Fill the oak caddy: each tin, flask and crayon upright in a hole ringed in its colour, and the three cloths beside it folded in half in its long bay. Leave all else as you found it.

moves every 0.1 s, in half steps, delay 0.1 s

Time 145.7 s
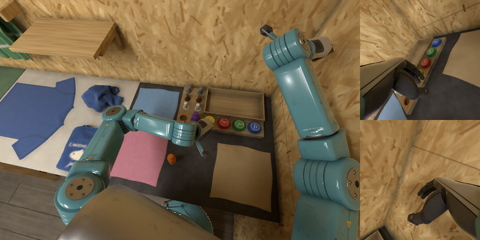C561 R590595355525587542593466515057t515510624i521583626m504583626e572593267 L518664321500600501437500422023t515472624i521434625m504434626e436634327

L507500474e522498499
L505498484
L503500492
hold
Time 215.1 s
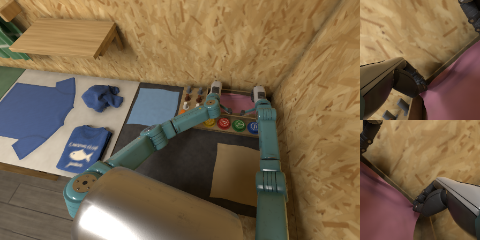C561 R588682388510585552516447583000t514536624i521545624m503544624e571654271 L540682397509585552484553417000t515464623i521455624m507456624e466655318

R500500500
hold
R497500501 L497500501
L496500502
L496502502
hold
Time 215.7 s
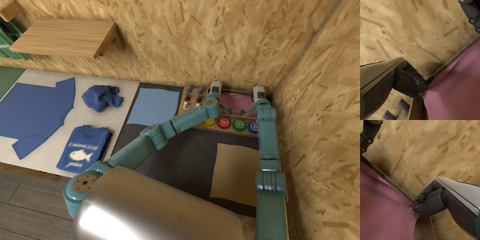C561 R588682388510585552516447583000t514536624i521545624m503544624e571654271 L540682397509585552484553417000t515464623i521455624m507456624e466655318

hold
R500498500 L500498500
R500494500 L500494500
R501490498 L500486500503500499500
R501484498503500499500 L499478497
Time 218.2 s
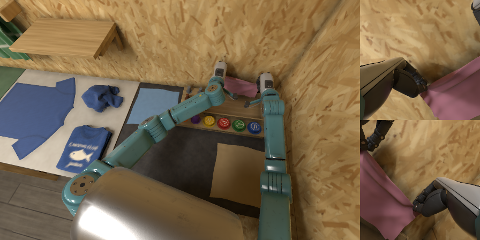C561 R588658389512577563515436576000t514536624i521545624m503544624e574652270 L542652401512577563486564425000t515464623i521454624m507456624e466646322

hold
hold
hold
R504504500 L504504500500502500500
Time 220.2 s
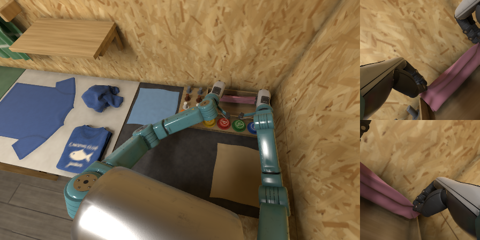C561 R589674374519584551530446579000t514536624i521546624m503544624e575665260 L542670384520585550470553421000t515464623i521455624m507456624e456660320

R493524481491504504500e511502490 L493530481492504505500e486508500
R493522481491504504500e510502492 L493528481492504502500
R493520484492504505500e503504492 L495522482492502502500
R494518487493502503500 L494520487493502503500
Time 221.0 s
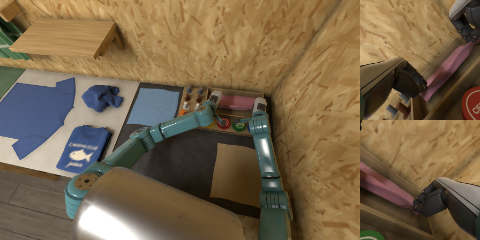C561 R586683367518589541536455582000t514536624i521546624m503544624e576667257 L539680377518590541464545418000t515464623i521455624m507456624e452664318

L498502499499500502500
hold
hold
hold
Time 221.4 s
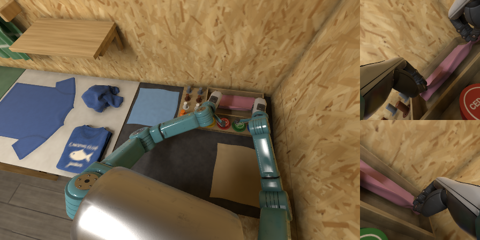C561 R586683367518590540536456582000t514536624i521546624m503544624e576667257 L539681377518590540464544418000t515464623i521455624m507456624e452664318

L506488513
R500500500502500501500 L511476524
L514472530
L516476531
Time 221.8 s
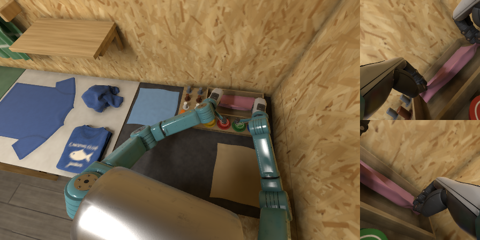C561 R586683367518590541536456582000t514536624i521546624m503544624e576667257 L541677381517590540464544418000t515464623i521455624m507456624e455660320

L519476533
L518480535
L519484531
L514490523
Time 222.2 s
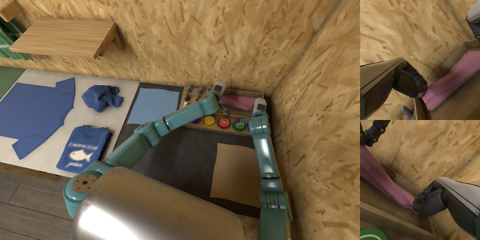C561 R587683367518590541536456582000t514536624i521546624m503544624e576667257 L544673387517590540464544418000t515464623i521455624m507456624e459656321

R500500500497500501500 L505500510
L497514498498502499500
R498500499496502502500 L492522490497502501500
R498502499493504503500 L491526485496502502500
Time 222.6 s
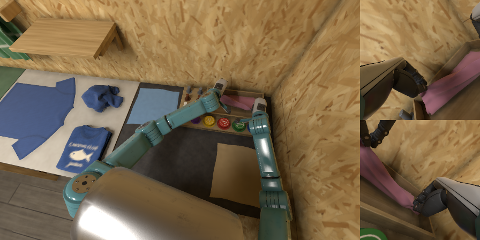C561 R586683367517590539537457583000t514536624i521546624m503544624e576667257 L545675389518590539463543418000t515464623i521455624m507456624e461655321

R499502497493504503500 L489526479493502503500
R500504496492502505500 L487526475491504504500
R500504496491502504500 L487524475490504505500
R499506494491502504500 L489522476491502506500e486508500
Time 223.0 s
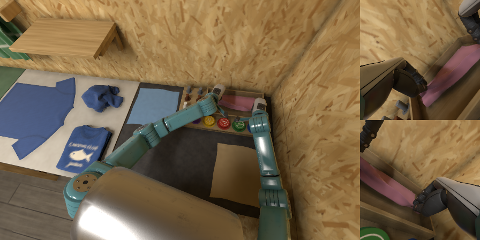C561 R586684366516593533540463584000t514537624i521546624m503544624e576665259 L542680384516593533460537416000t515464623i521455624m507456624e457658320

R499506494492502505500 L492520479492502505500e490506501
R500506496492502505500 L493516481492502502500e493506500
R500504496492502505500 L495514482491502504500
R499506497493502503500 L495514485492502505500
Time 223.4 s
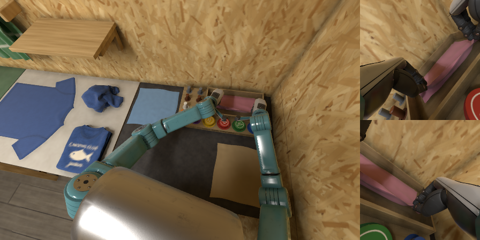C561 R586685365513595528542470585000t514537624i521546624m503544624e575664260 L541684379514595527458531415000t515464623i521455624m507456624e456659320

R499506497493502503500 L497512486493502503500
R499506497493502503500 L497510489493500503500
L499506494
hold
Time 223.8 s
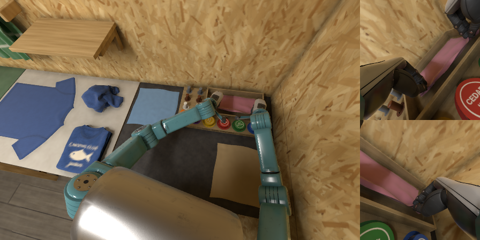C561 R586686364511596524544474586000t514537624i521546624m503544624e575664261 L540686377512596524457526414000t515464623i521455624m507456624e455660320

L500500500
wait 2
R501494506 L502494504
R503486514501498498500 L502486508503500499500
R504480519504498498500 L503478514504498498500
R503478521 L504476517504498498500
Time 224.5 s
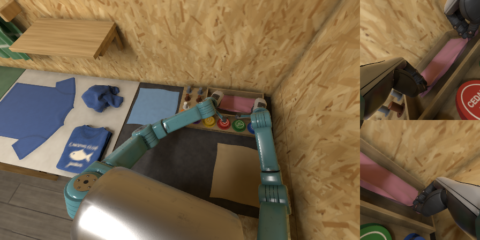C561 R586685366512596524543473586000t514537624i521546624m503544624e575662262 L541685377512596524457527414000t515464623i521455624m507456624e456659320

R504476524504498498500 L504472519506498499500
R505470527507498497500 L505470522507498497500
R507466530510498495500 L506464528508498495500
R509462534513496494500 L508458533510498495500
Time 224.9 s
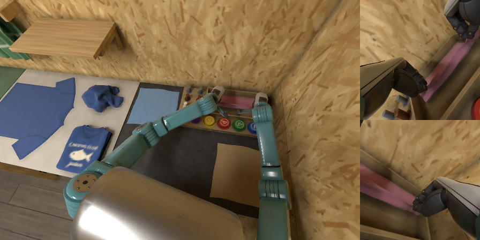C561 R587679372513595528541469586000t514537624i521546624m503544624e574657267 L542678382514595528459532414000t515464623i521455624m507456624e458655322

R509460534513496494500 L508456536513496494500
R509462534513496494500 L508456536513494494500
R509464531510496495500 L506460532512494496500
R506470528509496496500 L505466527510496495500
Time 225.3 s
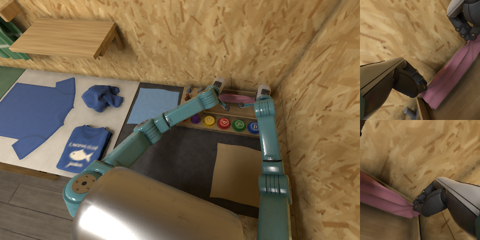C561 R589671379516592536538460584000t514537624i521546624m503544624e573654269 L543670389516592536463539416000t515464623i521455624m507456624e460652323

R507474523507496497500 L505472522508498495500
R506476520507496497500 L504472519507498497500
R504480517507496497500 L502476515506496499500
R503484514 L503482511
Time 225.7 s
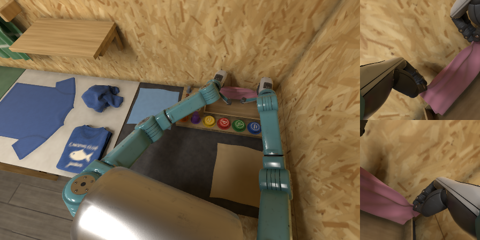C561 R591665384517589542534454582000t514537624i521546624m503544624e573648273 L544663395518589542466546418000t515464623i521455624m507456624e463648324

R502490508 L500490507503498499500
L501496503
hold
hold
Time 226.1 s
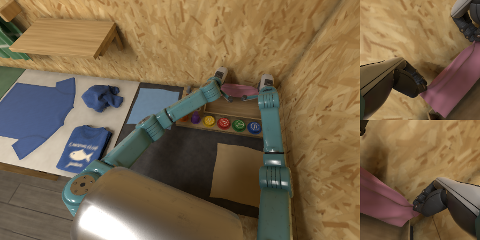C561 R591663386517588543533453582000t514537624i521546624m503544624e572647274 L544661396517588544467547418000t515464623i521455624m507456624e464647324

hold
hold
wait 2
R501506498 L500510500
R501512498 L502520501
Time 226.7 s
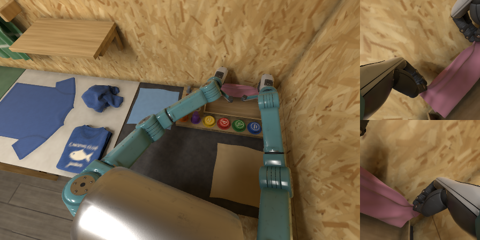C561 R591663386517588543533453582000t514537624i521546624m503544624e572647274 L544661396517588544467547418000t515464623i521455624m507456624e464647324

R499514497 L502524501
R499514497 L502520501e496502500
R499514494 L500520500
R499516494 L500518500
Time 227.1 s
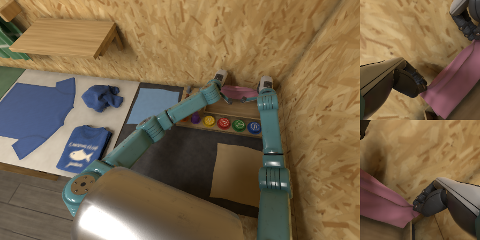C561 R591666385517588543533453582000t514537624i521546624m503544624e572648273 L545665396517588544467547418000t515464623i521455624m507456624e464648323

R498516492 L499518494497502501500
R496516488497502501500 L497516489496504502500
R495518482493504503500 L495518482493504503500
R496518481492506505500 L493520477492506502500
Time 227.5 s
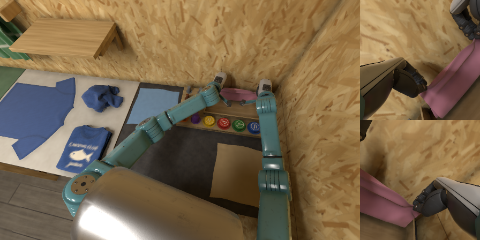C561 R590670383517589542534455582000t514537624i521546624m503544624e572652271 L544669395517589542465545418000t515464623i521455624m507456624e462650323

R495522478492506505500 L493520474492506502500
R493524477491506504500 L492524471492504505500
R493524477491504504500 L493526470491504506500
R494526475491504504500 L493528470490504505500
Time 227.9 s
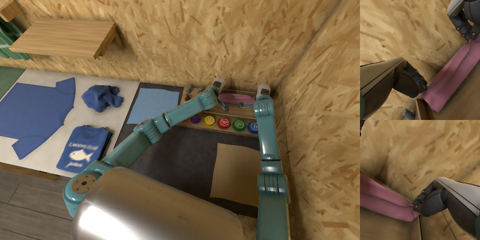C561 R589674379516592537538460583000t514537624i521546624m503544624e572655269 L543673390517591537462541417000t515464623i521455624m507456624e459653322

R495528473491504504500 L491528469491504504500
R494528472490504505500 L491528469491504504500
R493526474491502506500e510514485 L491528469491504504500
R493524477492502505500 L492524471492502505500
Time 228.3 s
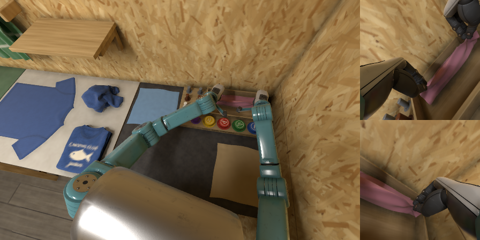C561 R588680373515594530542467585000t514537624i521546624m503544624e573658266 L541679383515594530458534416000t515464623i521455624m507456624e457657321

R495520478493502503500 L494520475492502505500
R496514481493502503500 L495516478493502503500
R497514482493502503500 L495514482493502503500
R495512485 L496512483
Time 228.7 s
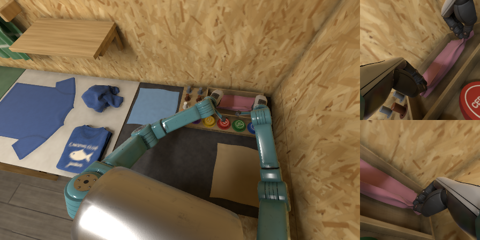C561 R587684367512596524544473586000t514537624i521546624m503544624e574662263 L540684376513596524456527415000t515464623i521455624m507456624e455660320

R497510486496502502500 L497508486496500502500
R497506489 L497506489
R499504494 L499504494499502502500
R499502497 L499502497
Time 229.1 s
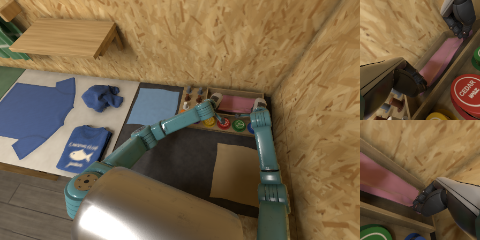C561 R586686365511597522545475586000t514537624i521546624m503544624e574663262 L539686374512597522455525414000t515464623i521455624m507456624e454661319

hold
hold
hold
R500492507 L504492509501498498500
R502486515501498498500 L504486519
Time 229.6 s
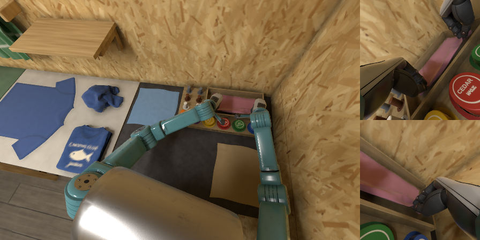C561 R586686365511597522545475586000t514537624i521546624m503544624e574663262 L539686374511597522455525414000t515464623i521455624m507456624e454661319

R502482520504496498500 L504480524504498498500e505480510
R502480523507496497500 L505476527507496497500
R503474525508496495500 L505472529508496495500
R503474525508496495500 L507470530508496495500
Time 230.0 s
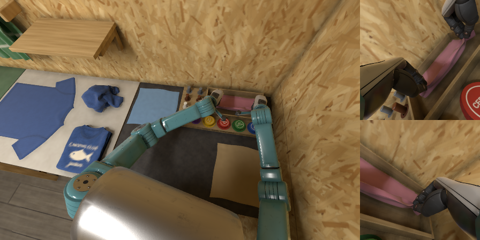C561 R586682368512596525543473586000t514537624i521546624m503544624e574660264 L540682378512596525457528414000t515464623i521455624m507456624e456658321

R505468529509496496500 L506466535510496495500
R508464533512496496500 L507460538513496494500
R508462536513496494500 L507458538513496494500
R508464533513496494500 L506458535513496494500
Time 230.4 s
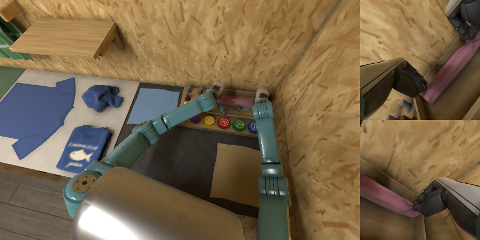C561 R588676375514594532539465585000t514537624i521546624m503544624e573656268 L541675386515594532460535415000t515464623i521455624m507456624e458654322

R506466528513496494500 L505462529510496495500
R506472525510496495500 L505466527509496496500
R507476523508496495500 L505470522509496496500
R506478520507496497500 L503474521507496497500
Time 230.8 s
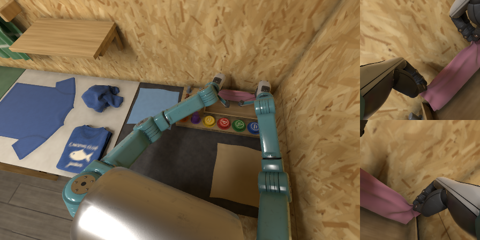C561 R589669382517590540535457583000t514537624i521546624m503544624e573652271 L543666393517590540464543417000t515464623i521455624m507456624e460650324

R503482514506498499500 L502480515504496498500
R502490508503498499500 L503488511504498498500
L501496506
R502502501 L501506503
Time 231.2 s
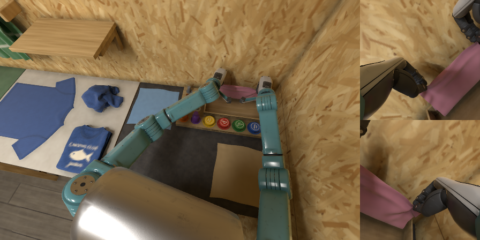C561 R590665385517588543533453582000t514537624i521546624m503544624e572648273 L543662396518588543467547418000t515464623i521455624m507456624e462648324

R500510500 L501516503
R499514497 L502522501
R499514494 L502524501
R499512494 L501522498
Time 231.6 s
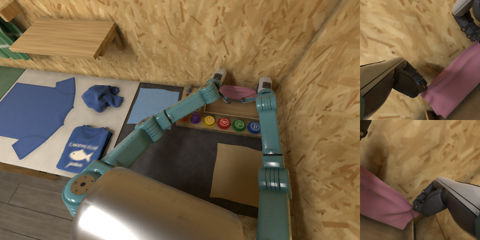C561 R590667385517588543533453582000t514537624i521546624m503544624e572650272 L544665397518588544467547418000t515464623i521455624m507456624e462649323

R498514492499502502500 L499520494499500502500
R497516489497504501500 L497518489496502502500
R497518486494504501500 L496518483493504503500
R495518482492504505500 L495518478491506504500
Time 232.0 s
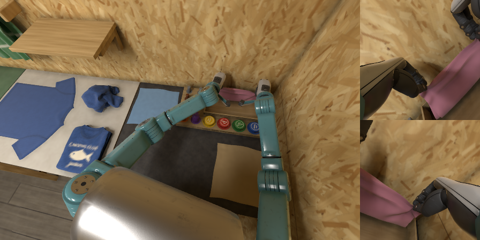C561 R589669383517589542534454582000t514537624i521546624m503544624e572652271 L544669396518589543466546418000t515464623i521455624m507456624e462651323

R493522477492506505500 L494520475491506504500e483510504
R494526472491506504500 L495524473492506505500e485512502
R492528471491504504500 L495526471492504505500e487514499
R493528470491504504500 L495526471491504504500
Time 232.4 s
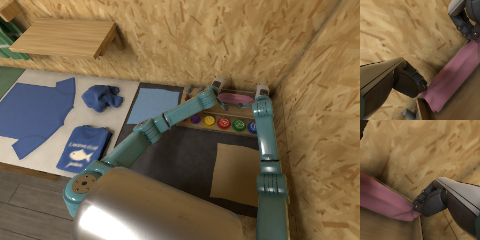C561 R588674378516592537538460583000t514537624i521546624m503544624e572656269 L542674390517592537462540417000t515464623i521455624m507456624e459653323

R495526471492504505500 L494524472491504504500
R495524473492504505500 L494522475492504505500
R494524475492504505500 L495522478492504505500
R496522476493504503500 L495522478492504505500
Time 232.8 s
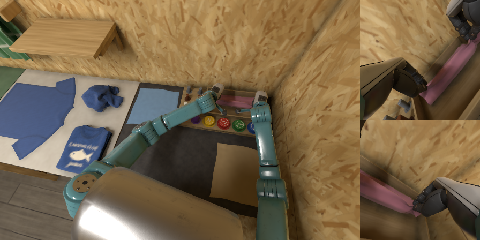C561 R587681371514594530542467584000t514537624i521546624m503544624e573661265 L541680384515594530458533416000t515464623i521455624m507456624e456657322

R496522476492504502500 L496520481493502503500
R497520479493502503500e506506490 L496516483493502503500
Re507502493 L497510489
R500504496497500501500
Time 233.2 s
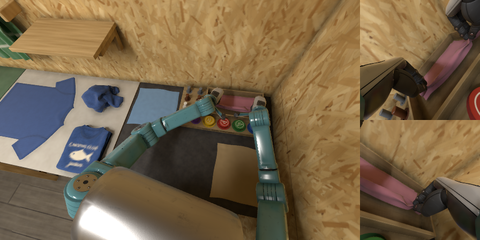C561 R586685367513596526544471585000t514537624i521546624m503544624e573663263 L540683380513596526456529415000t515464623i521455624m507456624e456658321

hold
hold
hold
R499500497499500502500 L498500492497500501500
